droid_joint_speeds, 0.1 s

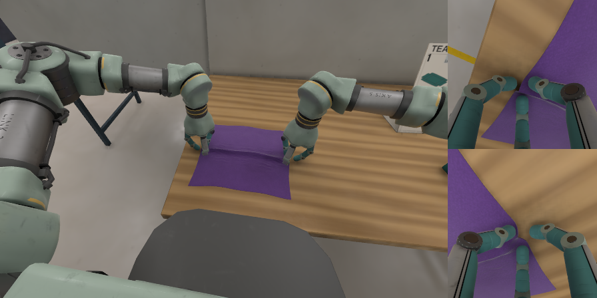R joints 95 34 -100 101 -118 98 8, 500 -152 815, 0 0 -100, -87 -49 -1, 24, tips 0 -19 147, 17 10 147, -18 11 146. L joints 101 32 -109 102 -110 89 11, 498 147 816, 0 0 -100, 86 -51 0, 21, tips 0 18 147, 15 -9 147, -17 -10 147. Torso joints 244. Base. Head 9 49. Camera 103 12 1277, 65 10 -75, 15 -99 0

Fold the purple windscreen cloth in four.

[0.00, -0.02, 0.00, -0.01, 0.00, 0.00, 0.01, 0.89, 0.000, 0.014, 0.000, -0.011, -0.005, 0.000, 0.000, 0.000, 0.000, -0.01, -0.01, 0.00, 0.00, -0.01, -0.01, 0.01, 0.92, 0.000, -0.017, 0.000, -0.013, 0.008, 0.001, 0.011, 0.005, 0.000, 0.000, 0.000, 0.000, 0.00, 0.00, 0.00]
